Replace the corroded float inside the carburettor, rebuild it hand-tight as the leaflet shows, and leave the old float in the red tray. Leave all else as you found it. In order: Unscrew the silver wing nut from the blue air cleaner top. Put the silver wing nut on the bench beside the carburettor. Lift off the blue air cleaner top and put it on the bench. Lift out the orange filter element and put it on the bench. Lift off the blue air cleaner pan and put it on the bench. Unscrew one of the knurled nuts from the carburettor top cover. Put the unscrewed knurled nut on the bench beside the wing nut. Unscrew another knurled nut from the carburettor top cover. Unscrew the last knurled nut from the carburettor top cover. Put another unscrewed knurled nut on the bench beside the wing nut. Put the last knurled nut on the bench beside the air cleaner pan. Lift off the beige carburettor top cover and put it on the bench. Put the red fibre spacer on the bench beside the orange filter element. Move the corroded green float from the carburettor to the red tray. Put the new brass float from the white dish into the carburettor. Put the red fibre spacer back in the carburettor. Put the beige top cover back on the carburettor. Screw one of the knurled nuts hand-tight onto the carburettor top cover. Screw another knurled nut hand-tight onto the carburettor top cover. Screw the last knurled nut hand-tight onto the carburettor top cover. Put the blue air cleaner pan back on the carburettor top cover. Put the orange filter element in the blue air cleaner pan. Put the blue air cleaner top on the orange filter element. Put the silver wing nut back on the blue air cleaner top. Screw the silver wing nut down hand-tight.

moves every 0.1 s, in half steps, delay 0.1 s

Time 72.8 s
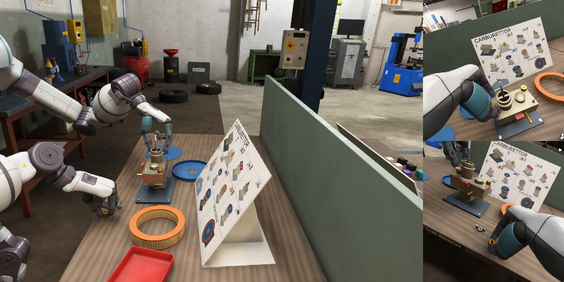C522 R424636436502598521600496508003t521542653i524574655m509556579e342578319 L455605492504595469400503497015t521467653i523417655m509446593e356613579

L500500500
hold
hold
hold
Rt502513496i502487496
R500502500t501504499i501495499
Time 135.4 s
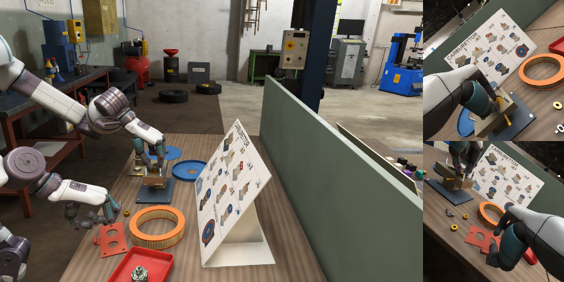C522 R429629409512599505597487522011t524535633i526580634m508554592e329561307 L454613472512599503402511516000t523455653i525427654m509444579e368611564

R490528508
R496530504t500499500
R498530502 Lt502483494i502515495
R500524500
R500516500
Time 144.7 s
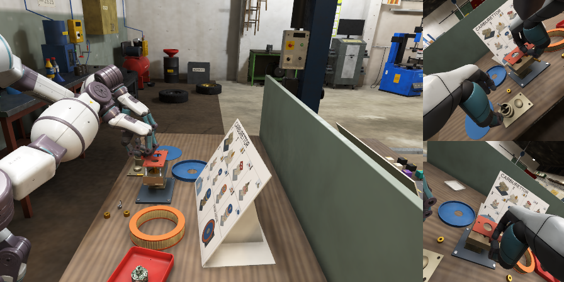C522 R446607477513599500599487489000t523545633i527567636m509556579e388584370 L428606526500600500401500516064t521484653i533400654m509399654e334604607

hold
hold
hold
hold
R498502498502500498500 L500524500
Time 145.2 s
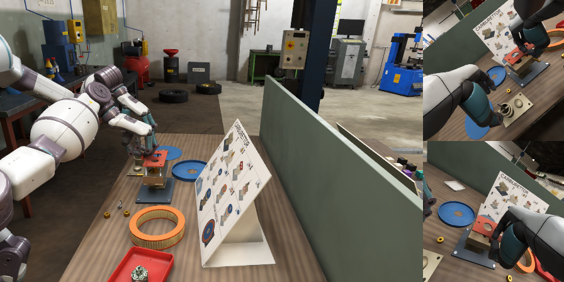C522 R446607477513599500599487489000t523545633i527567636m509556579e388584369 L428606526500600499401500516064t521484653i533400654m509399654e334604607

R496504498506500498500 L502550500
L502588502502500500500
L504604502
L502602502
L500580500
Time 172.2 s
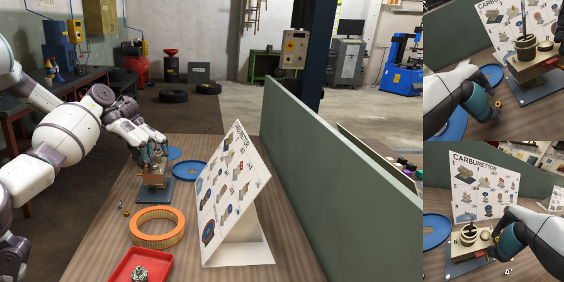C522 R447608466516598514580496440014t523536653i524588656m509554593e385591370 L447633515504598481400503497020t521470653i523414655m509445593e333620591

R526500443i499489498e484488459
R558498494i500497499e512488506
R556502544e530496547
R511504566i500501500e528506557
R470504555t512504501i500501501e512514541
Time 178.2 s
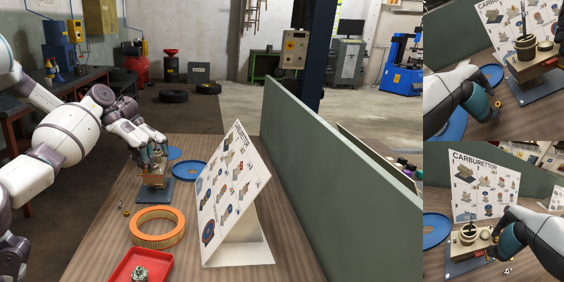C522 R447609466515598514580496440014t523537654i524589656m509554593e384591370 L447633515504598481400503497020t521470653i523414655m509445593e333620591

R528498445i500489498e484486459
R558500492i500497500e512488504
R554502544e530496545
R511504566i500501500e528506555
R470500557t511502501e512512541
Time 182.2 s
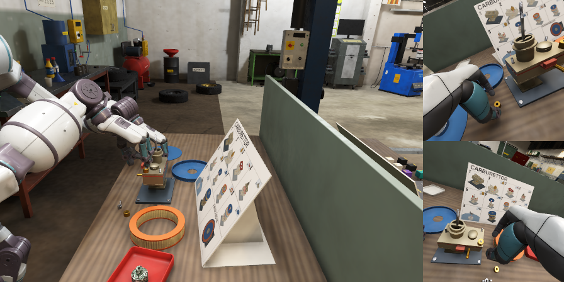C522 R446601455509598518597496475020t521530653i523586655m509554593e376583350 L447633514504598481400504497020t521470653i523414655m509445593e333620591

R491510478502458500500
R493510480502458502500
R493516478502458502500
R491522474502458500500
R489534470502458500500
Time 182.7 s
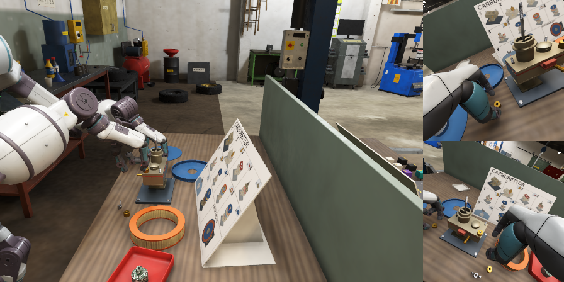C522 R444604450502598519599496511020t521530653i523586655m509554593e367579337 L447633514504598481400504497020t521470653i523414655m509445593e333620591

R487542469502458500500e456482454
R489548474500458500500e462484460
R491548476500458500500e469486471
R491544478502458500500
R491546478502460500500
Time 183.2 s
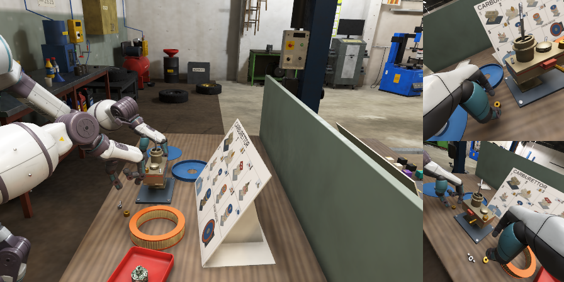C522 R441614444495598517589496546020t521530653i523586655m509554593e357575327 L447633514504598481400504497020t521470653i523414655m509445593e333620591

R491552478500462500500
R493562480500466502500
R496566488500480502500
R498560496
R498538502
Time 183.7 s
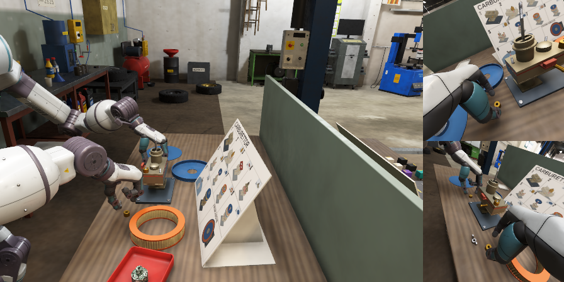C522 R439628439491598515573497568020t521530653i523586655m509554593e353575324 L447633514504598481400504497020t521470653i523414655m509445593e333620591

hold
hold
hold
hold
R504514500t500503500i500499500 L498514500t500499500i500501500
R506526500t500506500i500495500 L498526498t500495500i500504500
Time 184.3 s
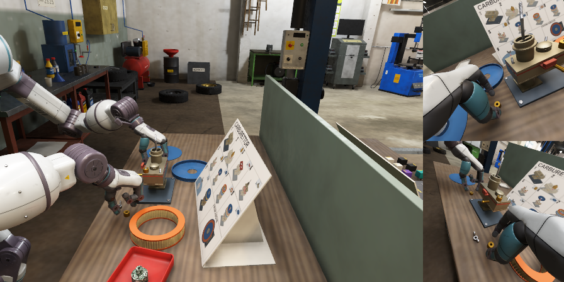C522 R439632440491598515574497568020t521530653i523586655m509554593e353577325 L447633514504598481400504497020t521470653i523414655m509445593e333620591

R504530500t500506500 L498530498502502500500i500504500
R500520500t500505500i500495500 L500520500t500496500i500505500
R500512500t500504500i501495500 Lt500497500i501505500
Rt500504500i501495500 L498506500t500497500i501505500
R500506502500498500500t500505500i501495500 Lt500497500i501505500
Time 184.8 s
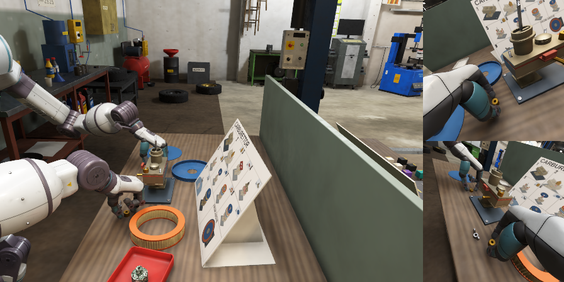C522 R440636439491598515574497568009t521537653i523580655m509554593e353579326 L447637514504598482400504498012t522465653i523420655m509445593e331621591

Rt500505500i500495500 Lt499496500i500504500
Rt500506499i500495500 Lt500496500i500504500
Rt500504499i500499500 Lt500495500i500505500
Rt501508498i501494498m500500499 Lt500494500i501505500
Rt501514496i502488496m500500496 Lt500496499i501503499
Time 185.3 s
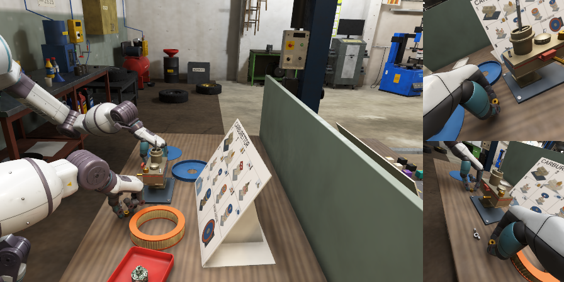C522 R439636440491598515573497568004t521540654i524575655m509554593e353579326 L446637514504598482400504498006t522462654i524426655m509445593e331621590

Rt502519494i503483494 Lt501490497i502509497m500500497
R502504500m500500496 Lt501483494i502515494m500501496
R500498498m500500496 L502502500t501481494i502516494m500500496
R500484498m500500496 L502490500i503517494m500500496
R506446504t502515495i502486495m500500496e510476494 L502456500m500500496e520484509
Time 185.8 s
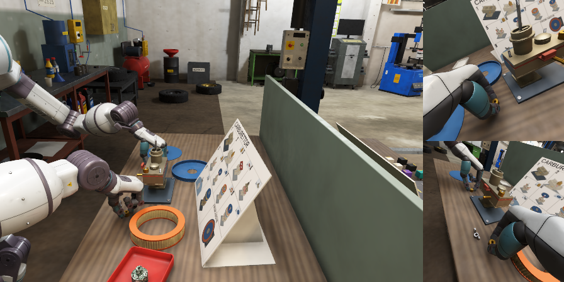C522 R439636440490598515573497568002t521542653i524573655m509554587e353579326 L446637514504598482400503498003t521460653i524428655m509446589e331621590

R512406512t502510497i501491497m500500496e522464497 L500418500t503487497i502511497m500500496
R521386521t502509498i501492498m500500496e534464507 L500394500t503489497i500509497m500500496
R525390527t502508498i501492498m500500496e541470518 L500394500t504488497i501512496m500500496
R531394529t502509498m500501497e547472522 L500396502500500502500t503486496i502514495m500500496
R529400527t501508498e547472524 L502404500t503484495i503516494m500500497
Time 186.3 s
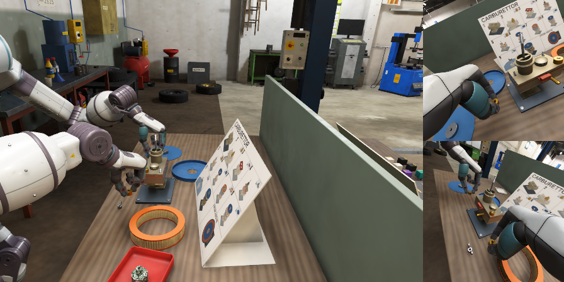C522 R443615443491598515573496568002t521541653i524574655m509554580e359572327 L447618514505598482400504498003t521460653i524427655m509445583e339615592

R531436529m500501499e543486528 L507434482t503482495i503517494m500499497
R535474535e541500536 L516464461t502484495i502515495
R554502556t502509498e556512556 L527494427t503486496i502513496
R573500573 L538502405t502491498i501508498
R571506571t502510498i502490497 L535506417
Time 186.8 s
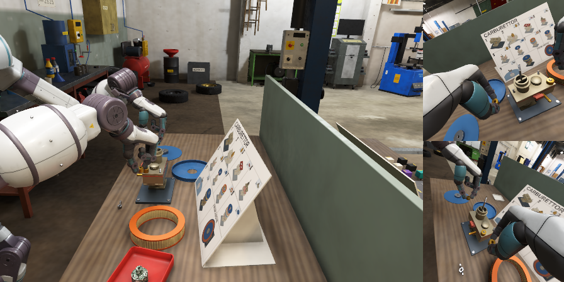C522 R451602452490598515573497568003t521541653i524574655m509555579e371570336 L449604507504598481400503498003t521460653i524427655m509444578e351611587

R554514554t502512497i502488496 L522502447t502489497i501511496
R527510529t502514496i502487495 L507498478t502488497i502513496
Rt502515495i502485495 L498496492t502489497i502511496
R498498500t502517494i503484494 Lt502492498i501508498
Rt502512497i502489497
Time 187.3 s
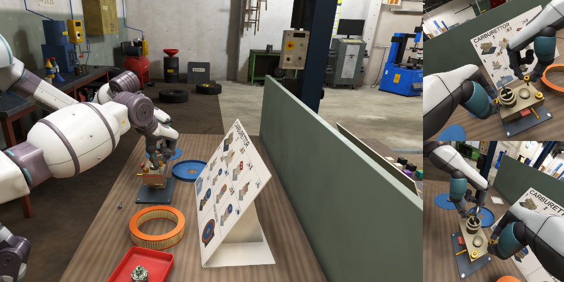C522 R463603464490598515573497568003t521541653i524574655m509556579e381572348 L454605495503598482400503498004t521460653i524427655m509444578e359612576

Rt501508498i501492498
hold
hold
hold
hold
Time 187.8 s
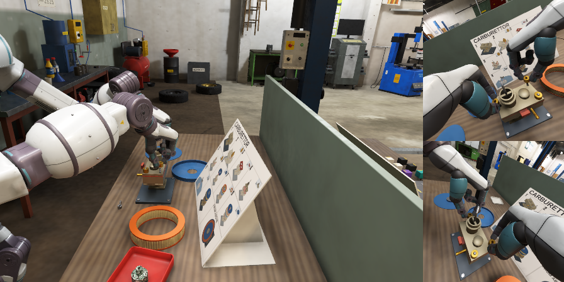C522 R463603464490598515573497568003t521541653i524574655m509555578e381572348 L454605495504598482400503498004t522460653i524427655m509445578e359612576

R500502498504502500500 L498502500498500496500
R500504496506502498500 L496502498
R500508496 L496504496498500496500
R498508500502500500500 L500502492
R500510500 L500506494
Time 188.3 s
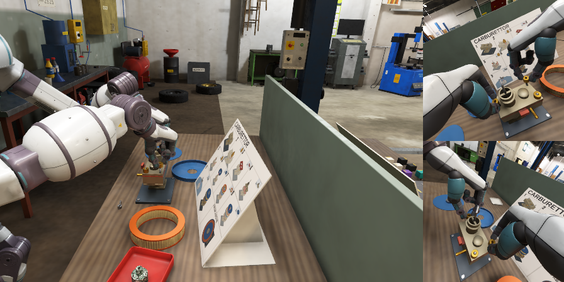C522 R463604463491598518574494567003t521541653i524574655m509555578e379573347 L454605494506598480400505498004t522460653i524427655m509445578e358613577

R500512500 L500506496
R500518500 L500506498
R500522500 L500508498
R500516500 L500514500
L500518500
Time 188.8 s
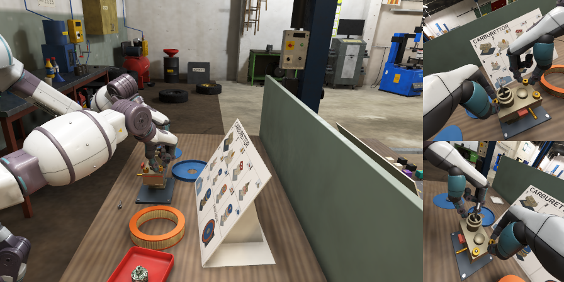C522 R463608463491598518574495568003t521541653i524574655m509555578e379575347 L454606493506598480400506498004t522460653i524427655m509445578e357614576

L500518500t501490498i501510497
Lt501488497i502512496
L500510500t501487496i502514495
Rt502509498i501490497 Lt502486496i503517494
Rt502511497i502489496 Lt502488496i503515495
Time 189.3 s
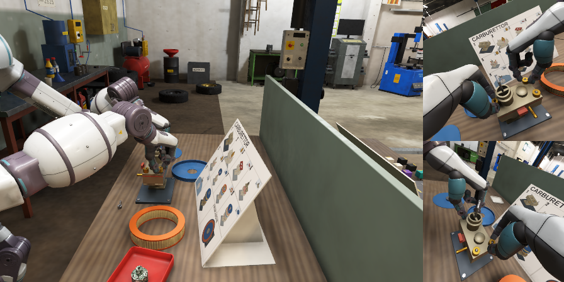C522 R463608463491598518574494567003t521541653i524574655m509555578e378575347 L454609493506598480400506498003t522459653i524426655m509444578e356615576

Rt502512497i502487496 Lt502487496i503517494
Rt502510497i502489496 Lt502485495i503519493
Rt501508498i501492498 Lt502484495
Rt501510497i501490497
R500500500498500500500t501505499i501495499 L498500502492500502500t501492498i501510497
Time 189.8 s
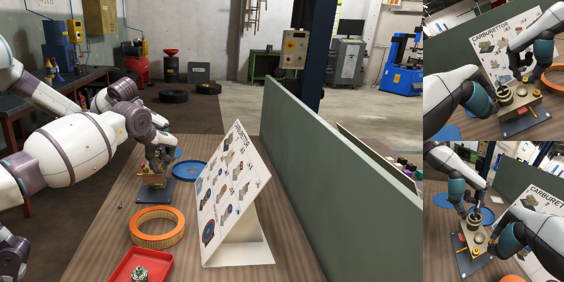C522 R463608463491598518574495567003t521541653i524574655m509555578e379575347 L454609493506598480400506498003t522458653i524426655m509445578e356615576

R504500500496500500500t501500500i500499500 L496502506480500503500t500501500i500501500
R492500502494500500500t500499500i500500499 L504504496478500505500i500499500
R466500509i500501500 L521504475t500501500
R468500491t500499500 L531500485t500501500i500500499
R504500454t500498500i500499499e481488471 L525498533t501499500e499486522
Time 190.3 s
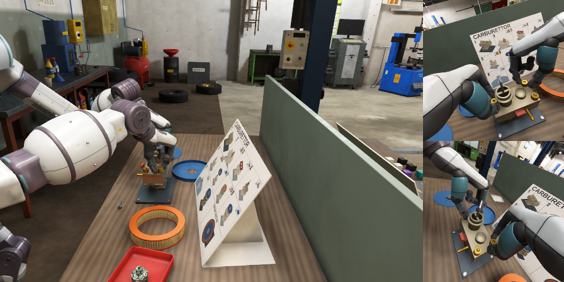C522 R461608464491598515574496568006t522540653i523578655m509555578e379575347 L455610492504595469400503497007t521462653i524425655m509445578e354617575

R546500452t500496500i500502499m500499502 L498500562t502498499i499496500
R571502487 L460500548t498494497i500496500
R542504540i500491498m500500502 L446504492498500500500i500497500m500500502
R492500564i499498500m500500506 L466502445t499499500i500498500m500501506
R452496540i499500500m500500507 L508498438m500500507
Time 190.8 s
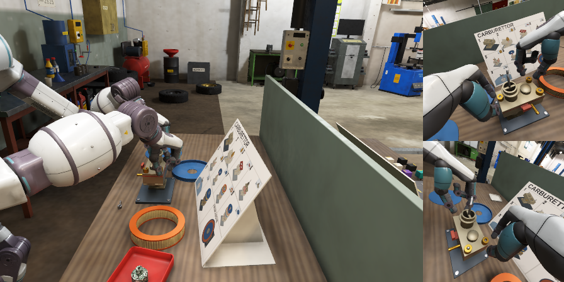C522 R468609462490598515573497568010t521537653i524579654m509555580e381574349 L451610497504595469400503497010t523463652i524421655m509445579e349617581

R434498499m500500506 L544498454i501506499
R458500458t510507499i500501500e466494453 L554498506i501507499m500500503
R508498436t503503499m500500503e474484459 L536498555m500500502
R550500456t500501500 L497504566t502493499i500501500m500500502
R572502493i499489498m499500503 L458504544t498491498i500499500m500501502
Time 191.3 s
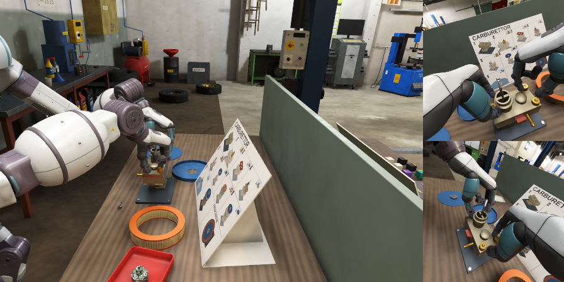C522 R458608461491598515573496568015t523537653i524589656m509554588e377574345 L457609493504595469400503498017t524471654i524421655m509445587e355616576

R542504540i500489498 L442504488t499495499m500500502
R492500562i500498500m500500502 L464500445t499499500m500500503
R450496542i500501500 L507496436t499501500
R434498499m500500501 L544500454m500500502e548490462
R457500460t510507499i500501500e466494453 L554498504t500501500i501508499m500500502e532480493
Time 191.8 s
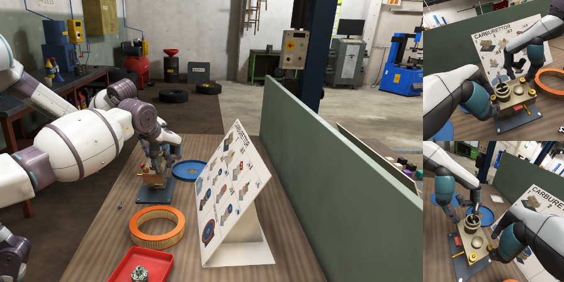C522 R464608466491598515574497568016t514530654i523579655m509554592e381574350 L451610491504595468400504497013t521463653i523414656m509445590e351619576

R509500434t503502500 L536498553
R548500456t500501500 L497500566t502495500i500501500
R572504493t499500500i499490498 L456502546t498491499i500499500
R542502542i500490498 L444504490
R492498562i500498500 L466500443t500499500
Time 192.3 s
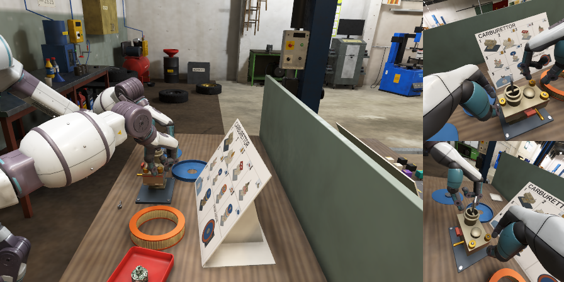C522 R466609459491598515573496568010t522537653i523581655m508554592e379574347 L454609499504595469400503497010t522464653i524421655m509445592e350616581

R450496540 L509498436
R434500499i500501500e473500467 L544500452
R457502460t510507500i500501500e466494453 L554500504i501507499
R509498434t503502500e474488459 L536498553500500500500
R548502456t500501500e498492494 L497502566i500501500
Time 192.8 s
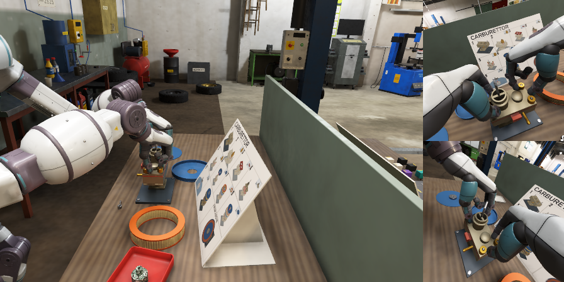C522 R458608463491598515574496568011t522536653i524581655m508554592e378574346 L457609490504595469400503497016t520469654i524420655m509445592e355617574

R572504493t499500500i499490499e525494529 L458502544t497492498i500499500
R542502540i500489498 L444502488
R492500562500500500500i500498500 L464502445t499499500
R450498540 L508498438
R434500499i500502500 L544500454t500501500i501506499
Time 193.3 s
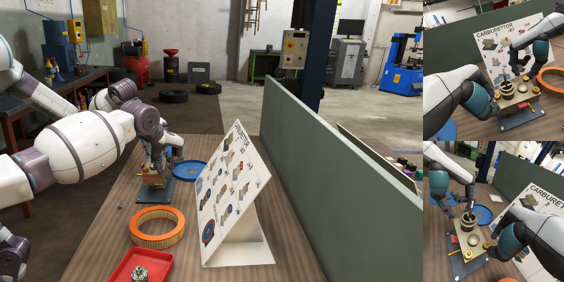C522 R467609465490598515574497568012t516534653i523578655m508554592e382574351 L451610495505595469400504496012t522463653i522414656m509445592e349618579

R457502460t510508500 L554500504i501508499
R508498436t503503500 L536498553
R548502456t500501500 L497500566i500501500
R570504493t499499500i499490499e527490527 L456502544t498491498i500499500e458502548
R540502542i500491499 L444502488t499495499
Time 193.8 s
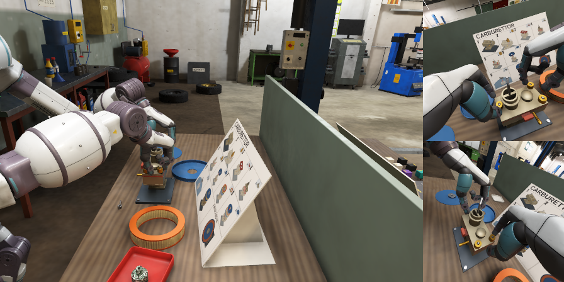C522 R462608459491598515573496568013t522537653i523587656m508554592e377574345 L457609498504595469400503497013t522467654i524422655m509445592e352616578

R492498562i500498500 L466500443t500499500m500500501
R450498540 L509498436
R434500499t506503500i500501500 L544500452
R458502458t511508500 L554500504i501508499
R507498434t503503500 L536498553
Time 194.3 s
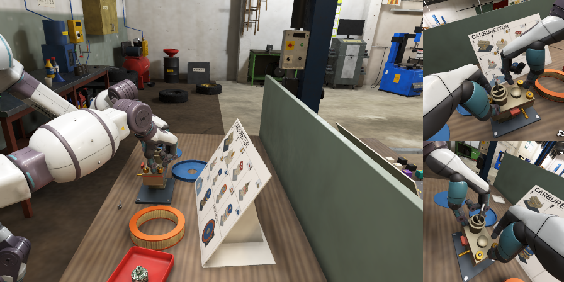C522 R460609466491598515573497568013t519534654i523579655m508554592e380575348 L454610490504595469400503496011t522463653i523418655m509445593e353618575

R548502456t500501500e498488492 L497500566i500501500
R572504493i499490498e527490527 L458502544t497492499i500499500
R542502540i500490498 L444502488
R490500562i500498500 L464502443t500499500
R450498542 L509496436t500501500
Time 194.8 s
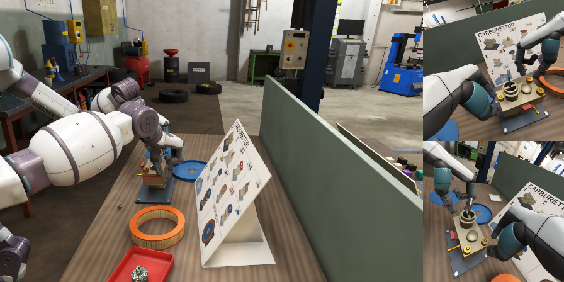C522 R468609462490598515573497568010t522537654i523579655m508554592e381573349 L451610498504595469400503497009t522463653i523421655m509445593e348618581

R434500499i500501500 L546500452
R458502458t511508499 L554500504i501508499
R509500434t503503499 L536498553e501480530
R548502458t500501500 L497500566t501494499i500501500
R572502493t498499500i499491498 L458502544t498492498i500499500
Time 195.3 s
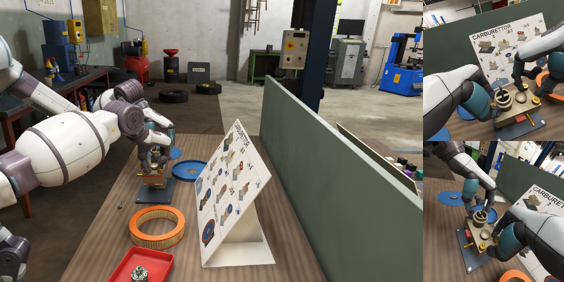C522 R458609462491598516573496569014t523537653i524588656m508554592e377574345 L457610493504595469400503497017t524470655i523421655m509445593e354616576

R542502540t499499500i500490498e536498543 L444504488t499495499
R492500560i500498500e527500533 L466500445t500499500
R450498540 L508496438t500501500
R434500499t506503500i500502500 L544500454i501506499
R460500458t510508500i500501500 L554500504i501508498
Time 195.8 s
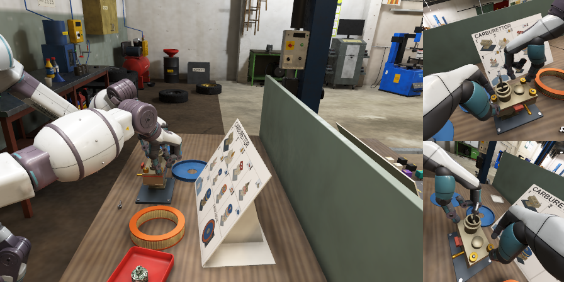C522 R464609466490598515573497568017t513530653i523579655m508554592e382574350 L451610491505595469400504496013t522463653i522414656m509445593e351618577

R509498434t503503500 L536498553
R548500458t500501500 L498500564t501496500i500501500
R572504495i499490498 L456502544t497491499i500499501
R540504540i500491499 L444504488t499495500
R486500557i500498500e521502529 L470500443t500499500
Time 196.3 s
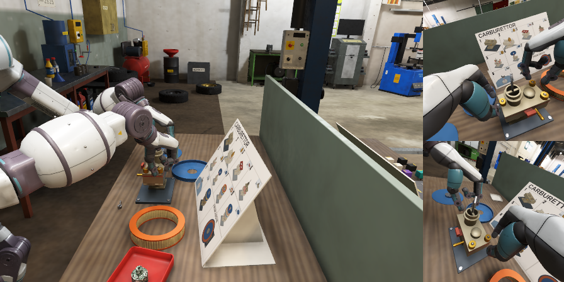C522 R466609460491598515573496568010t522537653i523581655m508554592e379574347 L454610499504595469400503497011t521464653i523421655m509445593e350617581

R452496538e500498500 L506496438t500501500
R454498506i500501500 L526498461
R479502481t509507499 L526502501i501507499
R505500478t503502500 L511500518i501504499
R512500490t500501500 L499500520i500501500
